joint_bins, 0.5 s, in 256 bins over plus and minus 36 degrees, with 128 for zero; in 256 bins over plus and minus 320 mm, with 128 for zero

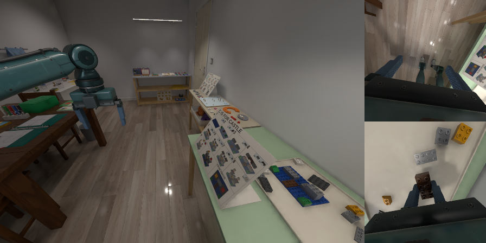R joints 89 127 -109 92 -91 70 -58, 97 -671 82, 0 -1 -100, 38 -93 1, 31. L joints 108 31 -90 74 103 -103 44, 533 184 345, 0 0 -100, 0 -100 0, 110. Torso joints 399. Base. Camera 118 -17 571, 85 -16 -51, -19 -98 0

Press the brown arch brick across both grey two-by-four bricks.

135 69 126 112 130 132 209 0 127 128 128 128 128 129 128 255 129 128 128 128
